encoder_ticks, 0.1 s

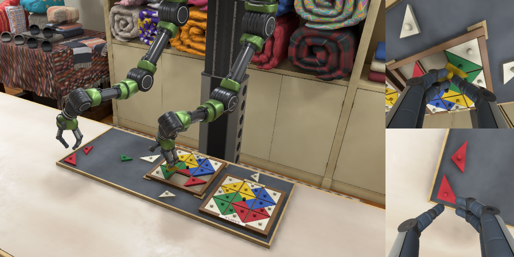R joints 10 36 62 -33 -74 -122, 701 -391 999, 1 0 -100, -42 91 0, 20, tips 0 -19 145, 12 18 146, -12 18 146. L joints -13 31 67 37 -112 90, 581 55 987, -12 12 -98, -45 -89 -5, 2, tips 0 11 145, 12 -11 148, -12 -5 145. Torso joints 753. Base. Camera 1616 678 1809, -79 -40 -48, -46 89 3
2163,2456,2748,1670,1204,658,20,0,-19,145,12,18,146,-12,18,146,1899,2404,2815,2466,769,3072,2,0,11,145,12,-11,148,-12,-5,145,753,0,0,2048

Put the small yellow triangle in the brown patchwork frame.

2163,2458,2745,1669,1205,659,20,0,-19,145,12,18,146,-12,18,146,1871,2297,2967,2529,784,3235,0,0,7,144,12,-5,145,-12,-5,145,753,0,0,2048
